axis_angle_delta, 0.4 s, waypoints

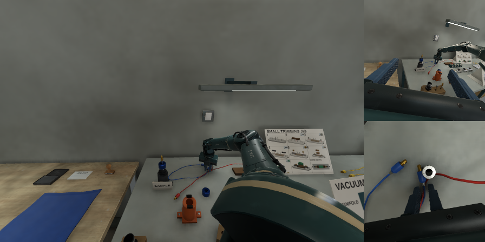R 375 -699 29, 4 -14 -99, -97 -26 -1, 18. L 383 111 400, 28 -96 -7, -96 -28 -3, 110. Base. Head -51 18. Camera 88 -72 592, 60 -74 -32, -78 -63 0

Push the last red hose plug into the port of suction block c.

right position: 0.0 -0.1 -1.4
left position: 0.0 0.0 0.0
base: 0.0 0.0 0.0
